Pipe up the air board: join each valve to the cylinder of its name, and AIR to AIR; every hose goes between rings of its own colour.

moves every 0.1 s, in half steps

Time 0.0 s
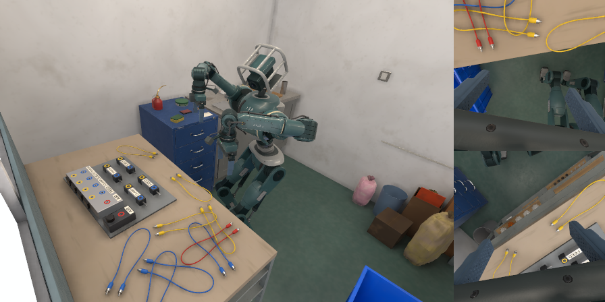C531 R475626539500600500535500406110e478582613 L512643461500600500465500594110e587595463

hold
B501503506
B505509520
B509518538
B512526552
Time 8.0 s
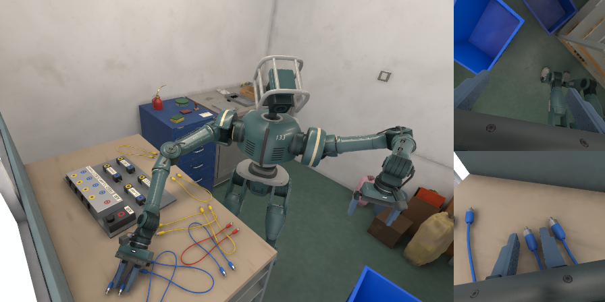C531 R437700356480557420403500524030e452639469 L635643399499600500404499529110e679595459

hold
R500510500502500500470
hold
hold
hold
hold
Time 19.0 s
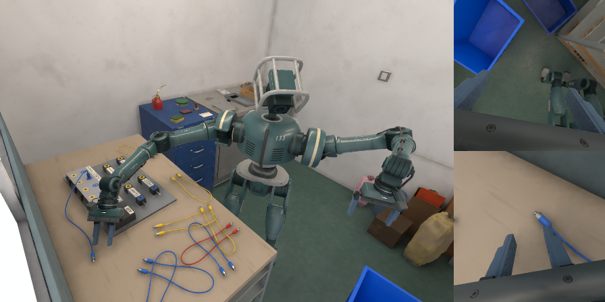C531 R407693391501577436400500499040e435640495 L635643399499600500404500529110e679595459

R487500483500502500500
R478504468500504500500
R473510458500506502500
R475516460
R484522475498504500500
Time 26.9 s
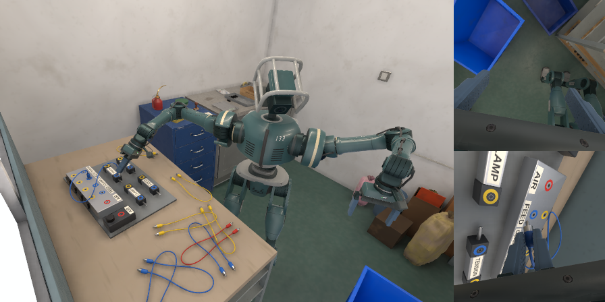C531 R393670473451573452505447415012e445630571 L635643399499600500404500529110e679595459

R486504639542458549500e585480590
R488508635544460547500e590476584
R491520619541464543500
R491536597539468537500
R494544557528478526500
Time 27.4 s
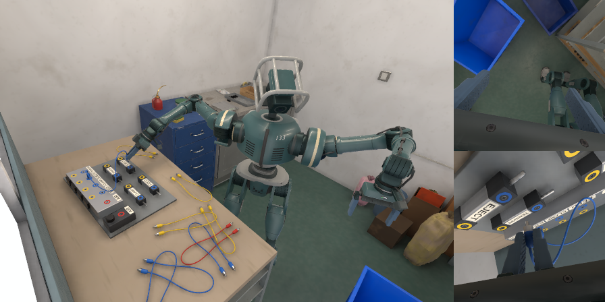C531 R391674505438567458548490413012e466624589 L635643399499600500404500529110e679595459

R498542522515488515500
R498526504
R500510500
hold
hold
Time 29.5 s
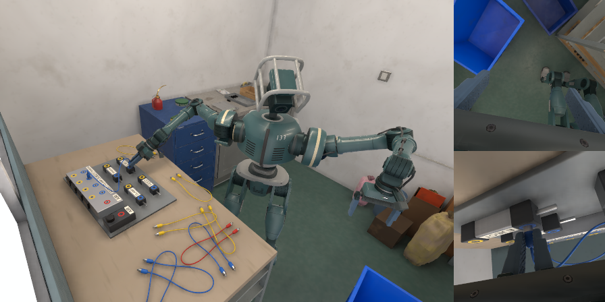C531 R390687508434563459553501415012e466631590 L636643399499600500404499529110e679595459

R498538498
hold
hold
R500524500
R500512500
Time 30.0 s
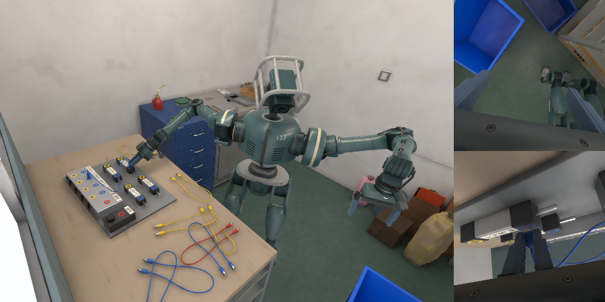C531 R390687508434563459553501415012e467632590 L636643399499600500404499529110e679595459

R500504500e494488496
R500496498
hold
hold
hold
R500500500
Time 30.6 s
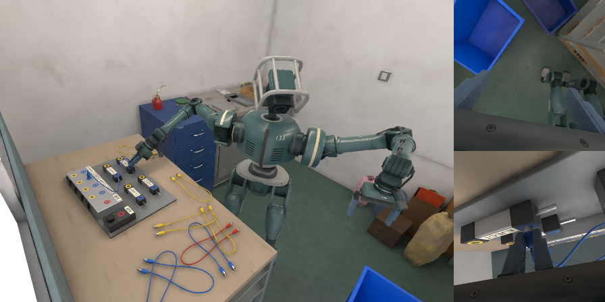C531 R390687508436566460553500415012e466630590 L635643399499600500404500529110e679595459

hold
hold
hold
R500500500500500500512
hold
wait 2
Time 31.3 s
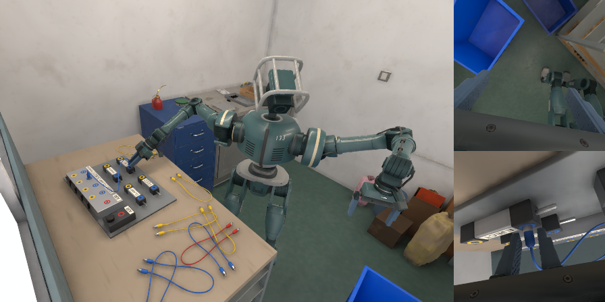C531 R390687508436565460553500415024e466629590 L635643399499600500404500529110e679595459

hold
R502498502
R502492502
R508482505498504498500
R517472511494508496500
R525460516492510495500
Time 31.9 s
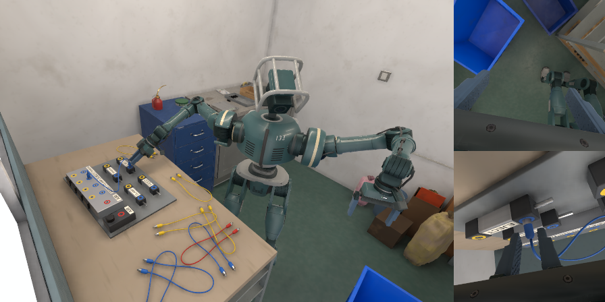C531 R393682509436566461550497413024e468628591 L635643399499600500404500529110e679595459

R529452518492512495500e535488517
R532448502487518491500e525502512
R535446479479526489516
R538448447471538484500
R542452419462548481500
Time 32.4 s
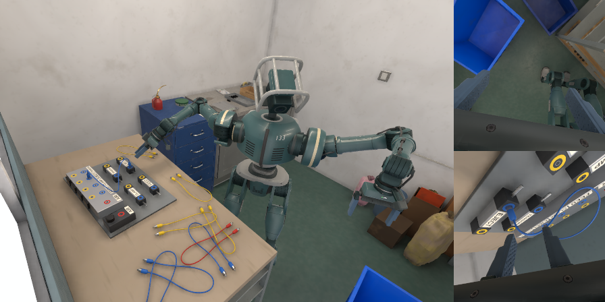C531 R402669504433566465527477407040e471630593 L635643399499600500404500529110e679595459

R545464396456554477500
R548480388452560477500
R552498386450562478500
R554506384446564480500
R552510386446564480500
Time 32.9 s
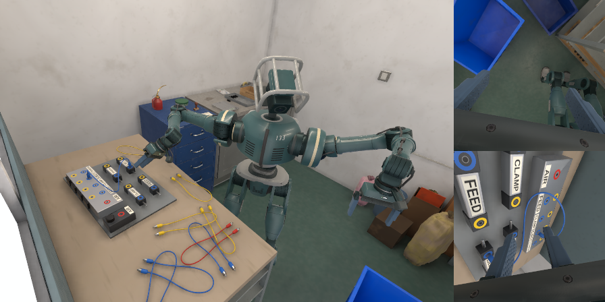C531 R415666475429565473472438426040e443634568 L635643399499600500404500529110e679595459

R552510384445564482500
R552510384445564484500
R554512384443562486500
R554514384443562486500
R556516386441560488500e506482333
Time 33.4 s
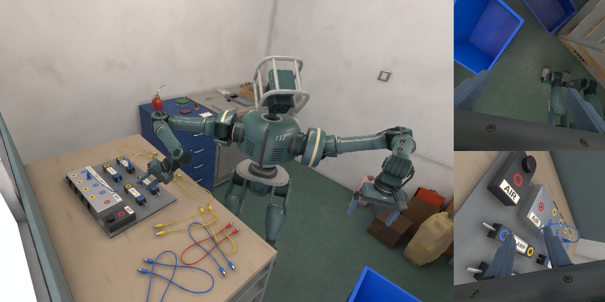C531 R428670445425564482437423489040e429627523 L635643399500600500404500529110e679595459

R554520386441560490500
R554522386441558492500
R554530388441558492500e552506360
R554532388441556494500e565486369
R552532388440556496500e577486376
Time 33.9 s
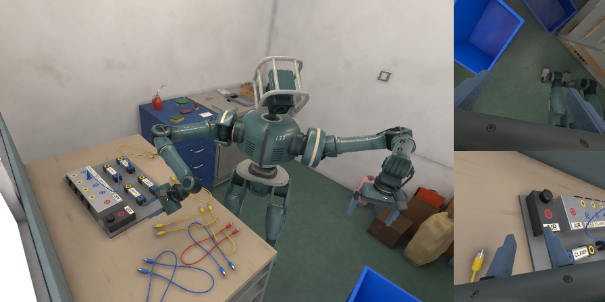C531 R441677416421561491446440558040e440626485 L635643399500600500404500529110e679595459

R552532388440556498500e586512385 Le500500500
R552534390440554498500
R552536390440554500500
R545538398440550500500
R536540413446546502500
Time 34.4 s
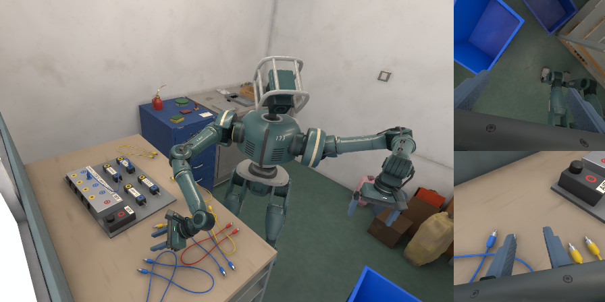C531 R453686389419558499485482597040e465635458 L635643399499600500404500529110e679595459

R514540445458534503500
R498538474472522502500
R487526493484510501500
hold
R498500500498500500500
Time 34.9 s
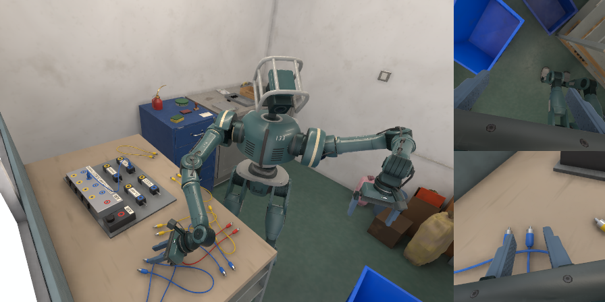C531 R454693384418557500500500600040e477642453 L635643399499600500404500529110e679595459

hold
R498500500500500500490
R488508497
R477520494500498500500
R477528494500496500500
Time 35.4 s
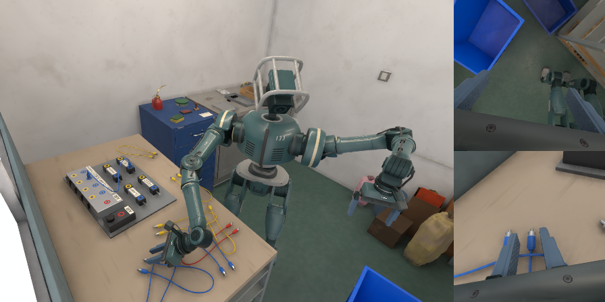C531 R451695383418557500500500600030e477643453 L635643399499600500404500529110e679595459

R484532497
R492526499
R498520498
R502514500
R502512500
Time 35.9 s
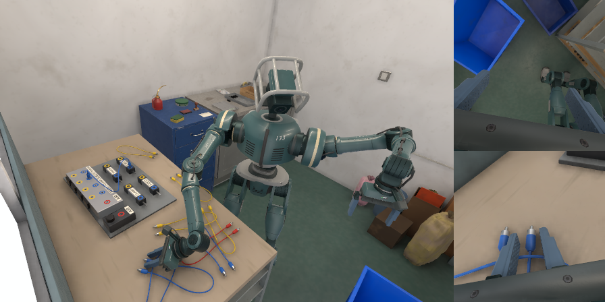C531 R449700383418557499499500600030e478646453 L635643399499600500404499529110e679595459

hold
R500512500502500498470
hold
hold
hold
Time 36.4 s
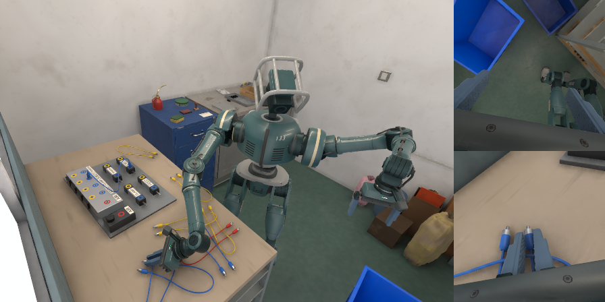C531 R449700382417556499499500600013e479646453 L636643399499600500404499529110e679595459

hold
hold
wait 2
R498490504498500494500
R496468506493502490500
R482438523487506483500
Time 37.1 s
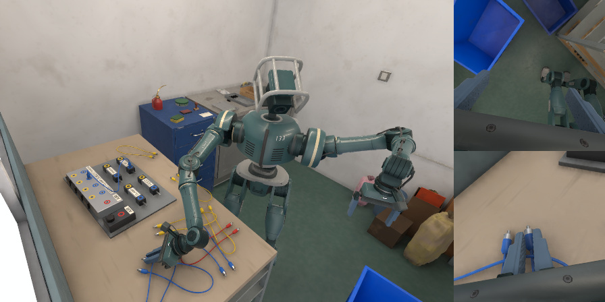C531 R449696383420560497499503600012e475644454 L635643399499600500404500529110e679595459

R469424546482508477500
R451422570478508472500
R442430584478510470500
R437438593478512468500
R435446597477512466500
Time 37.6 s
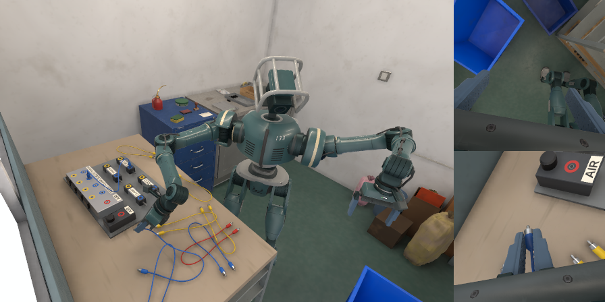C531 R436678402437577490511522597012e446633475 L635643399499600500404499529110e679595459

R433456599477512464500
R431464601477514464500
R431474603479516461500
R431484605479516459500
R431492605481516459500
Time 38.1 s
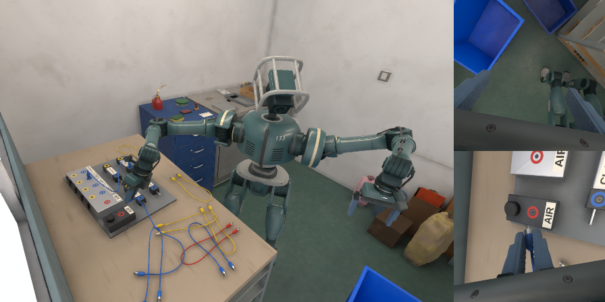C531 R418670429464591479533533588012e430631511 L635643399499600500404499529110e679595459

R431496605481516459500
R431496605483516459500
R432494607485516459500
R431492605485516459500
R431490605487516459500
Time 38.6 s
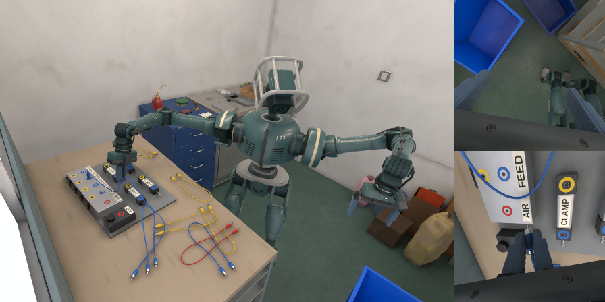C531 R401669456495595468557529577012e431629541 L635643399499600500404499529110e679595459

R431488603489516457500
R433490603489516457500
R435506603491516457500
R437524601493516458500
R448546582495514462500
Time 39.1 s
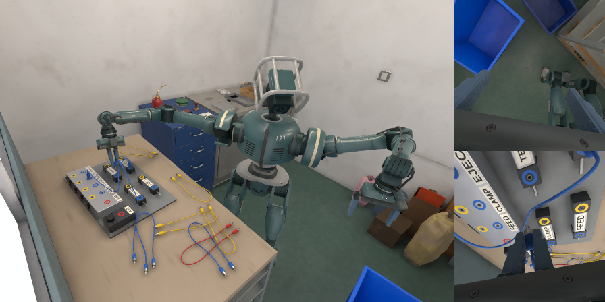C531 R384670483525588459575510566012e433628548 L635643399499600500404499529110e679595459

R460560561496510470500
R477560536499508480500
R489546515499506488500
R498526502
hold
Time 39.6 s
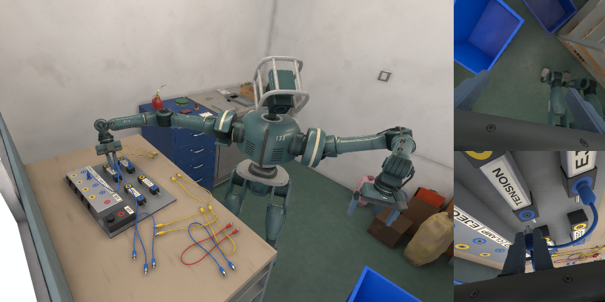C531 R380682489535583456579500562012e431630541 L635643399499600500404499529110e679595459

hold
hold
R498508502
R498516502
R498520502
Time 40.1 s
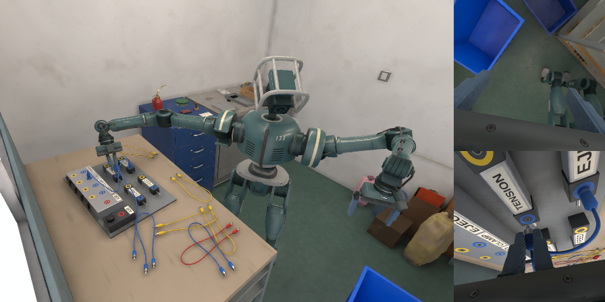C531 R380684490535583456579500562012e431631540 L635643399499600500404500529110e679595459

R500518502
R500516502
R500514500
R500516500
R498520500
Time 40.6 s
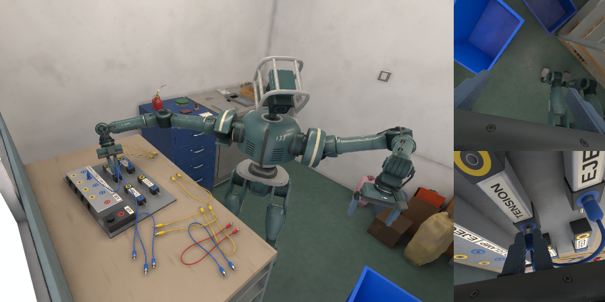C531 R380687490535582455579501561012e431631540 L636643399499600500404499529110e679595459

R498530500
R498538500
R498536500
hold
hold
R498518500
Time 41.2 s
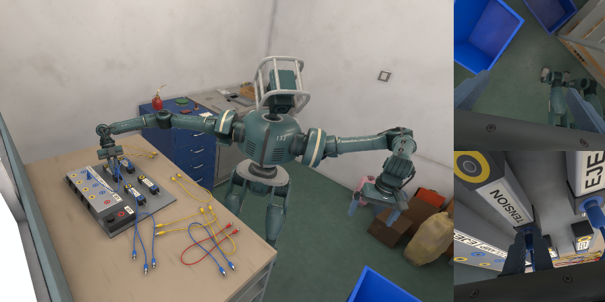C531 R380689490535581453579501561012e430632539 L636643399499600500404499529110e679595459

R498508500
R498500500
R498494500
hold
R498494500500500500500
